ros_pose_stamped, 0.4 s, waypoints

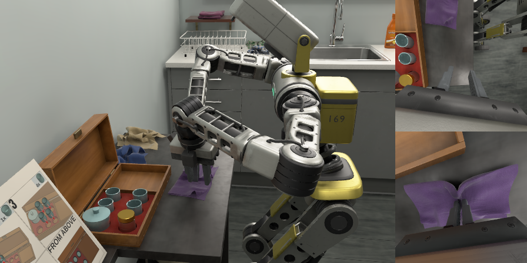R 359 35 794, 0 0 -100, -10 -100 0, 7. L 309 305 942, -6 -25 -97, -97 26 0, 37. Base. Camera 178 1212 1452, 13 -91 -38, -99 -13 -3
right_pose: {position: {x: 0.3594, y: 0.0347, z: 0.7944}, orientation: {x: -0.999, y: 0.048, z: -0.002, w: 0.001}}
right_gripper: {position: 0.0065}
left_pose: {position: {x: 0.3088, y: 0.3045, z: 0.9422}, orientation: {x: 0.603, y: -0.787, z: 0.079, w: 0.101}}
left_gripper: {position: 0.0365}
base: {forward: 0.0000, left: 0.0000, turn_left: 0.000}

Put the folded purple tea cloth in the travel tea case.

right_pose: {position: {x: 0.3587, y: 0.0346, z: 0.8017}, orientation: {x: -0.999, y: 0.048, z: -0.001, w: 0.001}}
right_gripper: {position: 0.0068}
left_pose: {position: {x: 0.3090, y: 0.3046, z: 0.9421}, orientation: {x: 0.603, y: -0.787, z: 0.079, w: 0.101}}
base: {forward: 0.0001, left: 0.0000, turn_left: 0.000}
